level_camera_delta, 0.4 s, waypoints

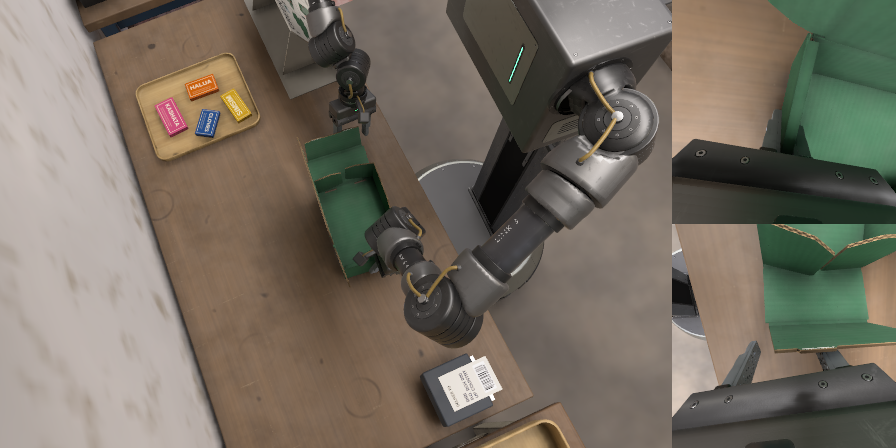R -39 1281 717, -5 95 -30, -86 -20 -48, 70. L 9 1301 370, -30 95 -10, -30 1 95, 9. Base. Camera 1325, -6 94 35, 100 6 0

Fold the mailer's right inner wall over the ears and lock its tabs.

R484477478517458535501 L500513499500500500491 B500500500
